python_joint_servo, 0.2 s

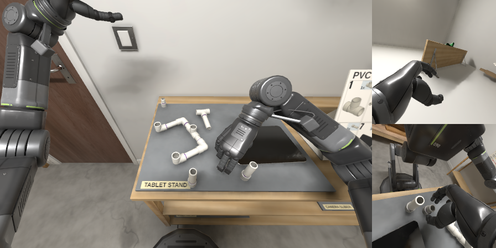R joints 80 44 -54 113 120 -100 -60, 356 -137 57, 0 0 -100, -70 71 0, 41, tips 15 19 124, 24 74 125, 6 75 125, -10 40 66, -21 39 60. L joints 88 34 -24 66 140 -60 -77, 609 177 413, 47 -87 -18, 29 34 -89, 58, tips 15 -10 124, 23 -83 126, 6 -83 125, -10 -40 66, -21 -39 60. Torso joints 177. Base. Head 0 35. Camera 168 0 410, 71 0 -71, 0 -100 0
right.servo_j([1.396, 0.760, -0.940, 1.967, 2.092, -1.741, -1.051])
right.gripper.move(0.041)
right.move_thumb(0.015, 0.019, 0.124)
right.move_index(0.024, 0.074, 0.125)
right.move_middle(0.006, 0.075, 0.125)
right.move_ring(-0.010, 0.040, 0.066)
right.move_little(-0.021, 0.039, 0.060)
left.servo_j([1.541, 0.592, -0.424, 1.152, 2.441, -1.055, -1.344])
left.gripper.move(0.058)
left.move_thumb(0.015, -0.010, 0.124)
left.move_index(0.023, -0.083, 0.126)
left.move_middle(0.006, -0.083, 0.125)
left.move_ring(-0.010, -0.040, 0.066)
left.move_little(-0.021, -0.039, 0.060)
torso.move(0.177)
base.move(0.000, 0.000, 0.000)
head.move(0.000, 0.610)

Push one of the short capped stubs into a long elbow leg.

right.servo_j([1.384, 0.765, -0.942, 1.971, 2.082, -1.736, -1.060])
right.move_index(0.024, 0.075, 0.125)
right.move_middle(0.006, 0.074, 0.125)
right.move_little(-0.021, 0.039, 0.059)
left.move_ring(-0.010, -0.041, 0.065)
head.move(-0.002, 0.611)
